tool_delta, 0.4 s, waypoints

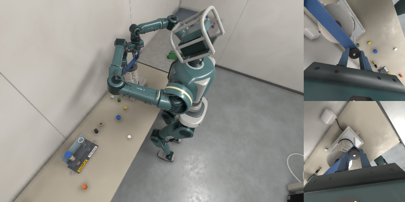R -87 787 1000, 0 100 1, 84 0 54, 30. L -163 788 842, 0 100 0, 22 0 -98, 30. Base. Camera 1085, 3 81 59, 100 -4 0

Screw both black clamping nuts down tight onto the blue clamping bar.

R499501501500499611470 L499501500499501611470 B500500500
